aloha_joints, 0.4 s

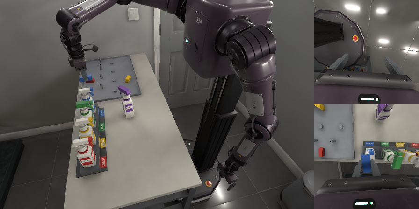R joints 104 26 -120 65 -74 21 124, 604 -225 1113, 0 0 -100, -9 100 0, 23. L joints -22 20 -58 34 8 -5 59, -58 280 568, -1 0 -100, 0 100 0, 110. Torso joints 904. Base. Camera 453 595 1625, -20 -70 -69, -96 28 0
[-0.381, 0.355, -1.016, 0.586, 0.136, -0.093, 1.035, 1.00, 1.810, 0.447, -2.089, 1.131, -1.286, 0.369, 2.159, 0.21, 0.904, 0.000, 0.000, 0.000]

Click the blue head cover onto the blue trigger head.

[-0.381, 0.352, -1.017, 0.582, 0.139, -0.090, 1.035, 1.00, 1.709, 0.314, -2.083, 0.918, -1.261, 0.382, 2.230, 0.00, 0.904, 0.000, 0.000, 0.000]
